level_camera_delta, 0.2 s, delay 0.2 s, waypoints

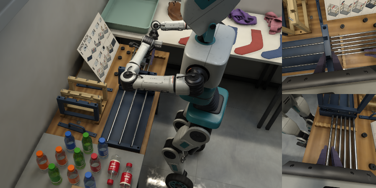R 118 1397 1530, -12 85 -51, -97 0 22, 18. L 31 1282 1305, -19 98 4, 21 0 98, 24. Base. Camera 2174, 3 75 66, 100 -4 0

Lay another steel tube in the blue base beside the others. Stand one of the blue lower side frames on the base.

R500500500 L500510500500501500477 B500500500
